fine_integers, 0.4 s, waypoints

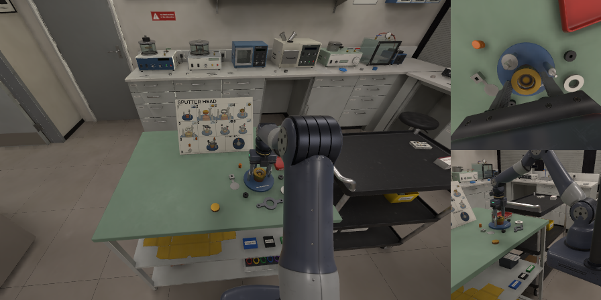R 594 22 65, 0 -1 -100, 8 -100 1, 62. Base. Head 3 40. Camera 26 157 674, 76 3 -65, 4 -100 0
59396,2245,6463,31330,1242,-7,6242,0,0,0,436,7037

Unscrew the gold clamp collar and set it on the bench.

59462,2223,6435,30181,-8680,13,5242,-3,1,1,434,7036
